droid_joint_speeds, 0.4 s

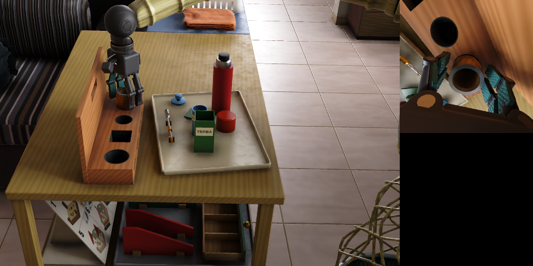R joints 97 19 71 64 104 78 -12, 941 -61 80, -1 0 -100, 82 -57 -1, 72. Torso joints 593. Camera 502 1185 838, 14 -82 -56, -98 -19 3

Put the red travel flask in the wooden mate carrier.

[0.16, 0.08, 0.03, 0.15, 0.06, 0.11, 0.16, 0.36, 0.000]
